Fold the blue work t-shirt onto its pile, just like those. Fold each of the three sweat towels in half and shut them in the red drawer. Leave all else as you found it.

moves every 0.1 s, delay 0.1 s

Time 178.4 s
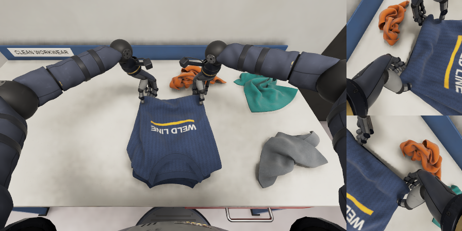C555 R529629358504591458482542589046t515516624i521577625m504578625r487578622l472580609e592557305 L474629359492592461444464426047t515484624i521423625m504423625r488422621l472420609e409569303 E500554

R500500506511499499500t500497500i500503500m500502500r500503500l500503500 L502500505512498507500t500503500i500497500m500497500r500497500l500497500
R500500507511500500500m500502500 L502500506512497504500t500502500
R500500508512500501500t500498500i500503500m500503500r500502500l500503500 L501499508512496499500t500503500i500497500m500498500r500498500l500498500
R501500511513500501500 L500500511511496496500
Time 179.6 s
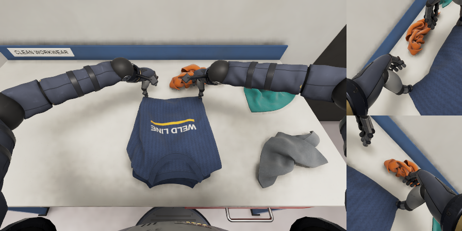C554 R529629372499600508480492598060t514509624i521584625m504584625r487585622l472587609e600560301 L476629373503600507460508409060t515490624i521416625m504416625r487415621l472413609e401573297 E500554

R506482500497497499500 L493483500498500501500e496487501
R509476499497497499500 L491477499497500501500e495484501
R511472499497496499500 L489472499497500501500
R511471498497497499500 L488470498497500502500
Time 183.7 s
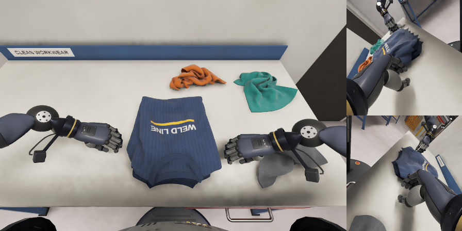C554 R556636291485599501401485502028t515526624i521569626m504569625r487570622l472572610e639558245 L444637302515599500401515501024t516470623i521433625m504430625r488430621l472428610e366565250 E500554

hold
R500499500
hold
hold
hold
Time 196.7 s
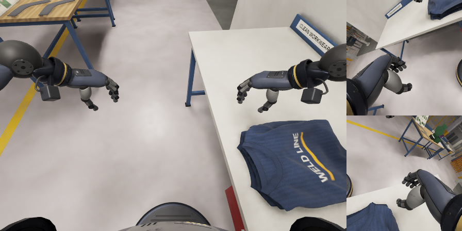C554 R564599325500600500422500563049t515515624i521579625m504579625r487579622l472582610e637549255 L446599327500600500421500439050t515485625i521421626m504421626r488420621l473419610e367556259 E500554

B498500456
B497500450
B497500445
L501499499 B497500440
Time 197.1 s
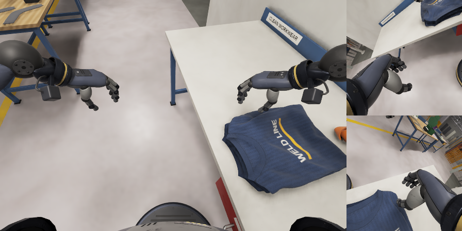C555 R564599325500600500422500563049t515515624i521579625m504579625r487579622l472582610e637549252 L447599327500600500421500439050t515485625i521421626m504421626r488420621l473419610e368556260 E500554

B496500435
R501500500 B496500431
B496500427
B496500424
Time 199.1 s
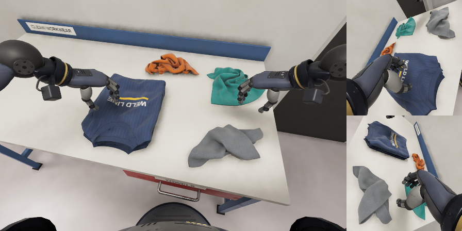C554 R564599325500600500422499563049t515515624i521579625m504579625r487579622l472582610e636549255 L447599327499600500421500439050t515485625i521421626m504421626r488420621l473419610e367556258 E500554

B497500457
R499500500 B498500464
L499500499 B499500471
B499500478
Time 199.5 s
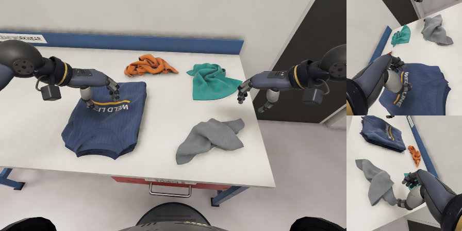C554 R564599325500600501422499563049t515515624i521579625m504579625r487579622l472582610e637549253 L446599327499600500421500439050t515485625i521421626m504421626r488420621l473419610e368556261 E500554

R499500501 B499500484
L499500499 B499500491
R499499500
hold
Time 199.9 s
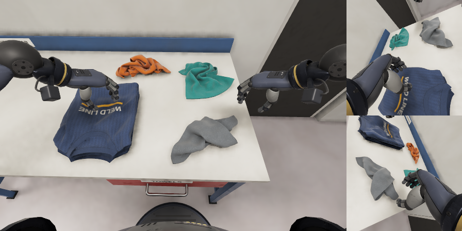C554 R564599325500600500422499563049t515515624i521579625m504579625r487579622l472582610e637549253 L446599327499600500421500439050t515485625i521421626m504421626r488420621l473419610e368556260 E500554

hold
hold
hold
hold
E496502
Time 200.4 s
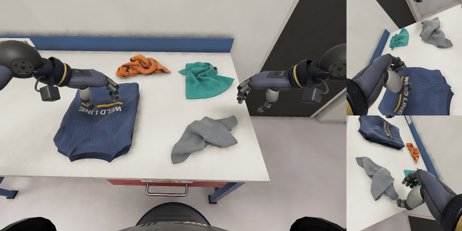C554 R564599325500600500422499563049t515515624i521579625m504579625r487579622l472582610e637549253 L446599327499600500421500439050t515485625i521421626m504421626r488420621l473419610e368556260 E500554

E485508
E476513
E477512
hold
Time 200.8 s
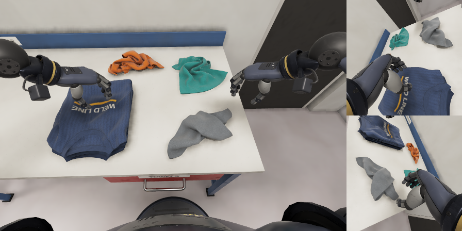C557 R556598330500600500418499557049t515515624i521579625m504579625r487579622l472582610e635548264 L439598323499600500425500433050t515485625i521421626m504421626r488420621l473419610e366555251 E496557

hold
hold
hold
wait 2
R499501501500501500500 L503500499500498500500
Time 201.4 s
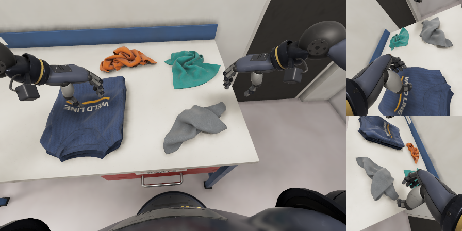C557 R554598332500600500417499555049t515515624i521579625m504579625r487579622l472582610e634548267 L437598322499600500427500432050t515485625i521421626m504421626r488420621l473419610e365555248 E494557

R498501502500502500500 L506501499500495500500
R497503504500503500500 L510502498501492500500
R496504505500504500500t500502500i500499500r500499500l500499500 L514503497501490500500r500501500
R494505506500505500500t500501500m500499500 L516504496500488500500
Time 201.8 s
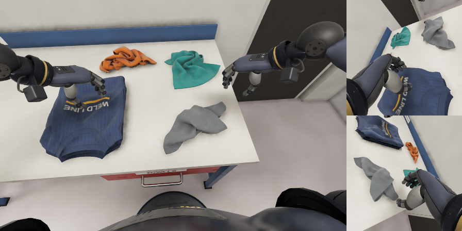C557 R553599333500600500419500558049t515515624i521579625m504579625r487579622l472582610e633548269 L440598321499600501433500425050t515485625i521421626m504421626r488420621l473419610e366556249 E494557

R493506507500506500500m500499500 L517505496500486500500
R493507507500506500500 L519506495501486499500
R493507507500506500500r500499500l500499500 L519507495501486499500t500499500i500501500m500501500l500501500
R493508506500506500500t500505500i500497500m500499500 L519508495501486500500
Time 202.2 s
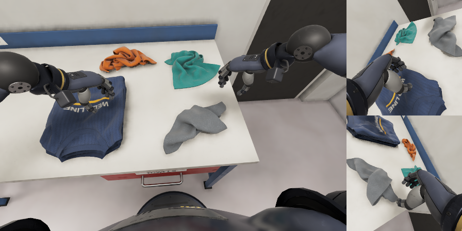C557 R550601336500600500424500565048t515516624i521578625m504578625r487579622l472581610e631548273 L448601319500600501450501413050t515485625i521421626m504421626r488421621l473419610e368558255 E494557

R492508506500506500500t500500501i500499500m501500500r500499500l500499500 L520508494501486500500t500498500
R492508507500506500500t500506500i500497500m500498500 L520508494501486500500t500499500
R491509507500506500500t500499500i500499500r500499500l500499500 L520509494500486500500i500501500r500501500
R491510506500506500500 L520510494500486499500
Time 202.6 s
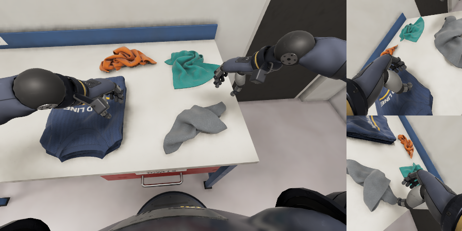C557 R547604339500600500429500571044t515518625i521576625m504578625r487578622l472580610e629549276 L455604317500600503467502406048t515484625i521422626m504422626r488421621l473419610e372561263 E494557

R491509506501506500500t500499500m500499500r500498500l500498500 L520510494501486499500e522512529
R491509506501506500500r500499500 L521511493501486500500e525512531
R490510506500506500500r500499500 L521511493501486500500m500501500l500501500
R490511506500506500500m500499500 L521511493500486500500
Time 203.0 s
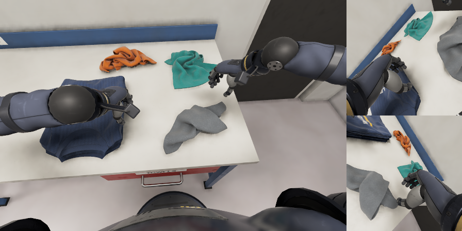C557 R542609342500600500437500578043t515518624i521575625m504576625r487576622l472578610e626550283 L465609314500600504491504400047t515484625i521423626m504422626r488422621l473419610e384569279 E494557

R490511506500505500500m500499500r500499500 L521511493500486500500t500499500i500501500r500501500
R490511506500505500500t500505500i500497500m500499500 L522512493501486500500
R490511506500506500500t501500500i500499500r500498500l501499500 L522512493501486500500m500501500l500501500
R489511505500506499500t500506500i500497500m500498500r500499500 L522513492500486500500e538512522
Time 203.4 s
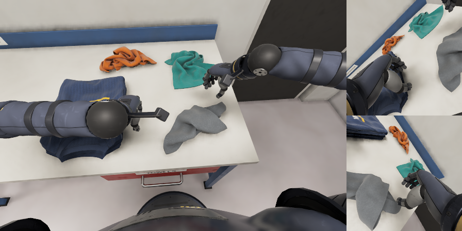C557 R538614345500600500444500583039t515520624i521574625m504575625r487575622l472578610e622553288 L475614311499600505512505401046t515483625i521423626m504423626r488422622l473420610e400578289 E494557

R488511505500506499500t500501500i500499500m500500501r500499500l500498500 L522514492500486500500t500499500r500501500e539502523
R488513506499506500500t499500500m500499500 L523515492500486500500e541486527
R488515506499507500500t500498500m500499500r500499500 L524516491499486500500i500501500m500501500e543475528
R487515506500507499500t500499500 L523517491500486500500e546475524
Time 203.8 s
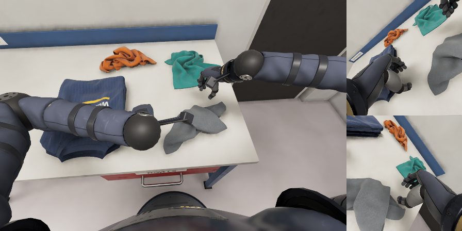C557 R533620347500600499452501588037t515522624i521573625m504574626r487574622l472576610e616556294 L485620308499600505533505406045t515483625i521423626m504424626r488423622l473421610e418574300 E494557

R487515505500506499500t500501500r500498500l500499500e484506515 L523518491500486500500t500499500r500501500l500501500e546482518
R486514504499505500500t500501500m500499500r500499500 L522517491500487500500e543490512
R487513504499505500500 L520516491500488500500e538496507
R491511503500504500500 L515512493499491500500e528500503
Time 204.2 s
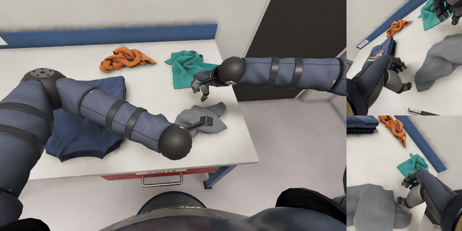C557 R527626349501600497460503592036t515522624i521573625m504573625r487573622l472575610e609559300 L494628304497600505552506415043t515482625i521424626m504425626r488424622l472422610e437569306 E494557

R494507502500503500500 L510508496499494500500e517501501
R497503501 L505504498e508501500
Le502500500
L500500499
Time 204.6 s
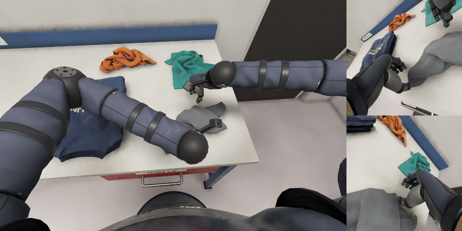C557 R525629350501600497464503593036t515522624i521573625m504572625r487573622l472575610e607560302 L498631302497600504558505419043t515482625i521424626m504425626r488424622l472422610e442569306 E494557

hold
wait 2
R500499500
hold
hold
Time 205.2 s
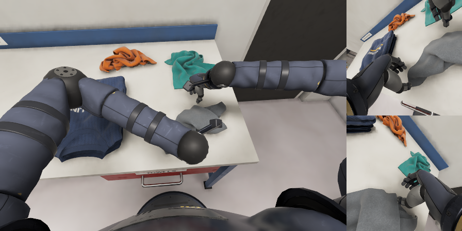C557 R525629350501600497464503593036t515522624i521573625m504572625r487573622l472575610e607560302 L498631302497600504558505419043t515482625i521424626m504425626r488424622l472422610e442569306 E494557

hold
R500503500 L500502500
R500506500 L500504500
R499511500 L500508500
R499515501 L500511500
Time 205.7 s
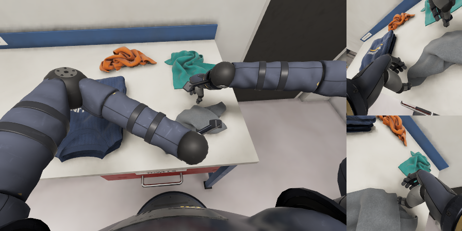C557 R525631350501600497464503593036t515522624i521573625m504572625r487573622l472575610e607561302 L498633302497600504558505419043t515482625i521424626m504425626r488424622l472422610e442570306 E494557

R499518501 L500514500
R500519500 L500515500
R500518500 L500516500
R500517500 L500515500
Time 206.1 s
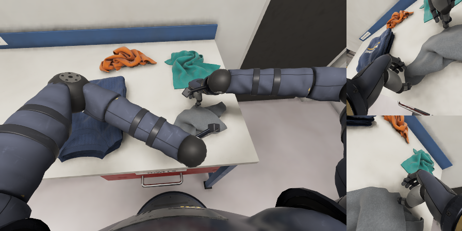C557 R524639351501600497464503593036t515522624i521573625m504572625r487573622l472575610e605566302 L498639302497600504558505419043t515482625i521424626m504425626r488424622l472422610e442574305 E494557

R500513500 L500512500
R500508500 L500508500e501501500
R500504500 L500504500
R500502500
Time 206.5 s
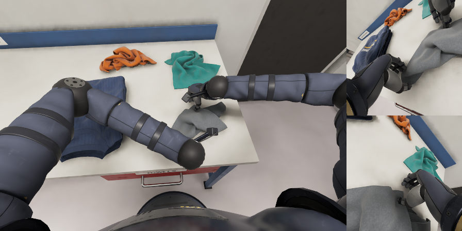C557 R524643351501600497464503593036t515521624i521573625m504572625r487573622l472575610e605568302 L498644302497600504558505419043t515482625i521424626m504425626r488424622l472422610e443575305 E494557

hold
hold
R500502500 L499501500
L499502500
R500503500 L500503500
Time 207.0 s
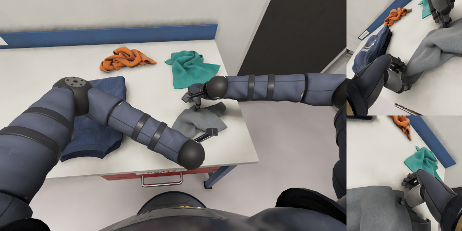C557 R524643351501600497464503593036t515521624i521573625m504572625r487573622l472575610e605568302 L498644302497600504558505419043t515482625i521424626m504425626r488424622l472422610e443575305 E494557

L500503500
R501503500 L500503500
R501504500t501501500 L499503501
Rt501503500i500498500m500499500r500494500l500494500 L499503501t500497499i500503499m500502499r500506500l500507500
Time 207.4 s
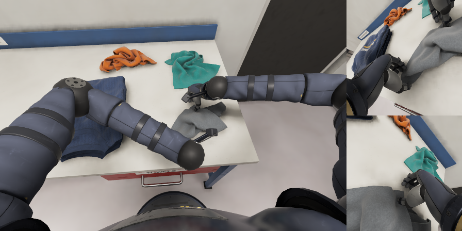C557 R524644351501600497463503593036t515521624i521573625m504572625r487573622l472575610e605568302 L498644302497600504558505419042t515481624i521424626m504425626r488424622l472422610e442575305 E494557

R501503499t501510498i500495499m500497499 Lt501490498i500506499m500503499
R501503498t501501500i500499500m500499500 Lt501483497i500509499m500505499
Rt501507499i500497500m500498500r500498500l501498500 L500503501t502480496i499510498m500506499r500502500
R501503499t500500501m500498501r500501500l501501500 Lt501484496i499510498m500506499r500503500l500502500
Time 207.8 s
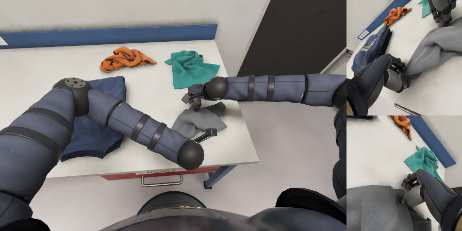C557 R524644350501600497464503593030t515525624i521570625m504571625r487567622l472569610e605568302 L498645303497600504558505419021t516467622i521432624m504429624r488430622l472429610e442575305 E494557

R501503498t501503500m500499500r500499500l500498500 Li500508499m500506499r500505500l500504500
R501503498t501509498i500495499m500497499r500497500l500497500 L500502500t500495499i500506499m500505499r500505500l500505500
R501504498t501500500i500499500m500499500 L500503500t500499501i500504500m500504500r500505500l500505500
R501503498t501505499i500497499m500498499r500497500l500497500 Lt500498500i500504499m500503500r500504500l500504500
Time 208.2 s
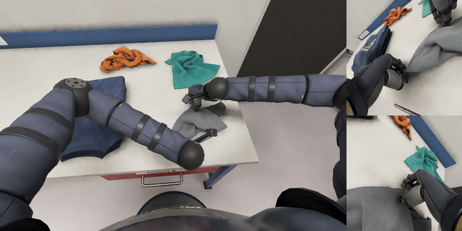C557 R525644350501600497464503593022t515530623i521565625m504568625r487565622l472567610e605569302 L498645303497600504558505419008t516459620i521437624m504435624r488436622l472434610e443576305 E494557

R501503499t500499502i500499501m500498501r500501500l500501500 L500503500t500500501i500503500
R501503499t500500501i500497500m500496500r500499500l500500499 L500504500t500496499i500506499m500504499r500503500l500503500
R501503498t500498501i500500501m500499500l500499500 Lt500497500i500505500m500503500
R502504498t501506499i500496499m500497499r500495500l500495500 Lt501493498i500507499m500504500
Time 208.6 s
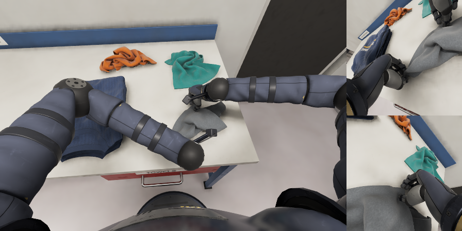C557 R525644349501600497464503593018t515531624i521564625m504565625r487564622l472566609e606568301 L498645303497600505558506419007t516459621i521438624m504437624r488439622l472437610e443576305 E494557

R502504498t502514496i500492498m500496499 Lt501492497i500508498m500504499r500502500l500502500
Rt502518494i499490496m500495498 L501503500t501490497i500509498m500505499r500502500l500502500
R501504499i499492498m500495499r500498500l500498500 Lr500502500l500502500
R501503499 L500504500r500502500l500502500
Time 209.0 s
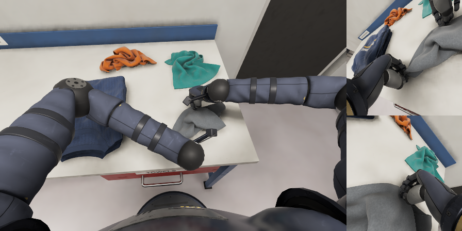C557 R525644348501600497463503593002t515542621i521558623m504560623r487559622l472561609e606569301 L498645303497600505558506419004t516458621i521439625m504440624r488442622l472440610e443576305 E494557

R502503499t502509497 L500504500t501489496i499510497m500505499r500502500l500502500
R502504498t502509497i500492497m500498499r500498500l500498500 Lt501488495r500502500l500502500
Rm500497499r500498500 Li499511497
R502504498t502509497i500491497r500497500l500498500 L500503500m501505498r500501500l500501500
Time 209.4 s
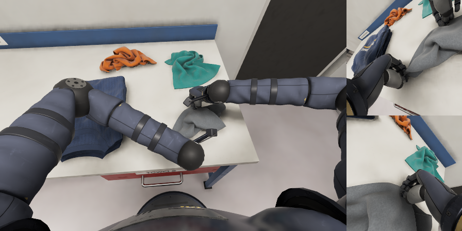C557 R525644348500600497463503593000t515544620i521559624m504559623r487557622l472559609e607569301 L498645303497600505558506419004t516458622i521440625m504441625r488444622l472442610e443576305 E494557

Lr500501500
R501505498 Lt501487495r500501500l500501500
Rt502509497i499490497m500497500l500499500 Li500511496r500501500
L500504500m500505498
Ri499489497r500499500l501498500 Lr500501500l501501500
Rt502510496m500496499r500498500 Lt501487495
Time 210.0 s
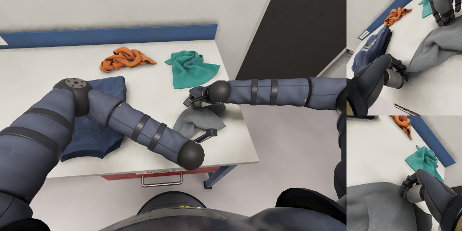C557 R525644348500600498464502593000t515545621i520559625m504557624r487555622l472557609e607569300 L498645303497600505558506419003t516458622i521440625m504441625r488445622l472443610e443576305 E494557

R502505499l500498500
Ri500488496
Rt502511495r500499500
Rm501496498l500499500
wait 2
R501502499 L500500500
R501497499 L500495500
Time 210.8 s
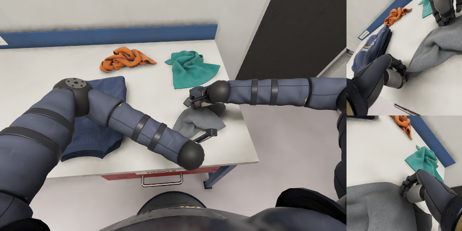C557 R525644348500600498463502593000t515545621i521558625m505556624r487553622l472555609e607569300 L498645303497600505558506419003t516458622i521440625m504441625r488446622l473444610e443575305 E494557

R501491499 L500488501i499512496
R501484500 L499482501
R500479500 L499479500m500505498
R500478499t502508497 L498477500
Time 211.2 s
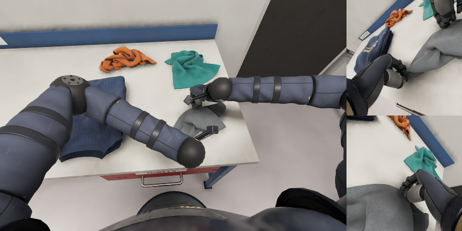C557 R526639347501600497464503593000t515548620i521554624m505555623r487553622l472555609e608566300 L498639302497600504558505419003t516458622i521440625m504442625r488446622l473444610e441572305 E494557

R500478500 L497477501500504500500e494483504
R501479500500502500500 L497478503500509500500t501486494e492479504
R503479499i499491497r500499500 L497478504500511500500m501505498l500501500e489476504
R504479499501502500500l500499500 L497478505500512500500e489469504
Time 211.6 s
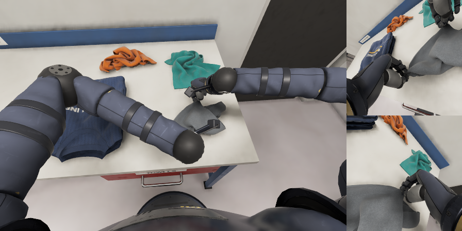C557 R526629347501600497465503594000t515548620i521555624m505555623r487553622l472555609e610562299 L497629303497600504551505414003t516458622i521440625m504442625r488446622l473444610e438564307 E494557

R506478499501502500500m500497499 L495479507500512500500e487463503
R507479498500502499500t503509496 L494480509500512500500r500501500e485468500
R508480498500502500500 L494479510500512500500e480474498
R509480498500502500500r500499500 L493479511499512500500e477478495
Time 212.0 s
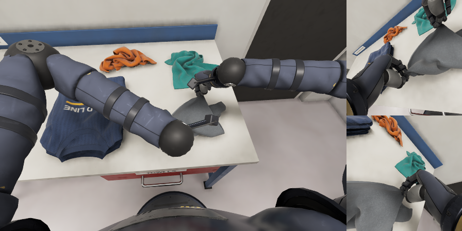C557 R529620346501600498468502595000t515548620i521555625m505554624r487552622l472554609e613557297 L494619307498600505534505406003t517458622i521440625m504442625r488446622l473445610e431550308 E494557

R511479498501503500500i499490496 L492480513499512500500e476478493
R511481497 L491481513500511500500i499513496
R512481498500502500500e508489492 L492481514500511500500
R509486499500502500500t501494505i501496501m499499502r500496500l500495500e506491494 L494487511500509500500
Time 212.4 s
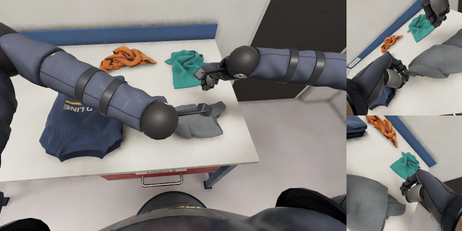C557 R534611345501600499471501596000t514549620i520555625m505554623r487551622l472554609e617553294 L491610312499600504518504402003t518458622i521440625m504443625r488447622l473445610e419541304 E494557

R504494499r500499500l500499500e503496497 L496494505
Rm500497501r500501500
Rt501503499i499493497m500498499r500502500
R500500500t501503498i499495498 L500500500
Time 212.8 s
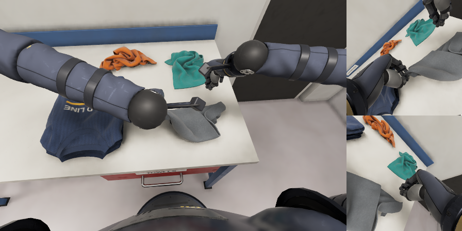C557 R535609345500600499472501596000t515543625i522553627m504553625r487550622l472552609e618552293 L490608314499600504512504401002t518459622i521440626m504443625r488447622l473445610e417540303 E494557

Rt501503499m500499500
Rt501504499m500499500
hold
hold
R502499500500500501500 L500497501500502500500
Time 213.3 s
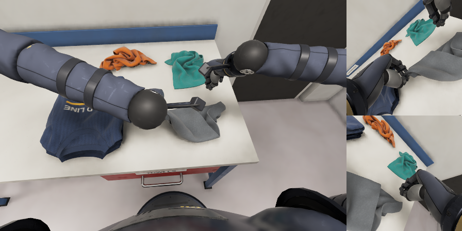C557 R535609345501600499472501596000t514543624i521552626m504552625r487551622l472553609e618552293 L490608314499600504512504401002t518459622i521440626m504443625r488447622l473445610e417540303 E494557

R505498500500500503500 L500493502500504500500
R508497500499500504500t501501499i500498499m500501500r500502500l500502500 L500487504500507500500
R510497501498500505500t501497500i500501500m500502500r500504500l500504500 L501483505500510500500
R513496501498500507500t501490500i500511501m500509500r500508499l500508500 L500481506500511500500
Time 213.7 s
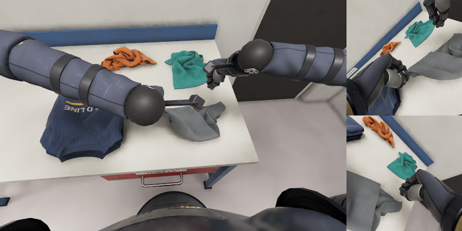C557 R538608345496600498472501596000t514543624i521553626m504552625r487552622l472553609e621552289 L490604316499600504504504400002t518459622i521440626m504443624r488447622l473445610e413536301 E494557

R514496501498500508500t501495500i500503499m500504500r500504500l501504500 L500480507500511500500m500504498
R514495501498500507500t500490500i500509499m500509500r500509500l499509500 L500479508500512499500
R514495501498500507500t500496500i500502499m500503500r500504500l500504500 L500479508500512499500e484487488
R513496501498500507500t500491500i500508500m500508500r500509500l500508500 L499479507500512500500
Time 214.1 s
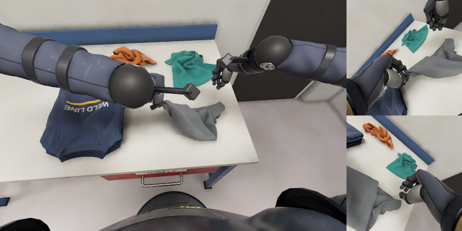C557 R543606346485599495472501596011t515534624i521560625m504560625r487560622l472562609e627552281 L490596319501600504487504401002t518458622i521440626m504443624r488447622l473445610e406531297 E494557

R513496501498500507500t500496500i500503500m500503500r500504500l501504500 L499478507500512500500
R514496501498501508500t500493500i500507500m500507500r500508500l501508500 L500479507500512500500
R514495501498501508500t500497500i500504500m500503500r500503500l500504500 L500479508500512499500
R514495501498500507500t500493500i500507500m500507500r500507500l500507500 L500479508500512499500
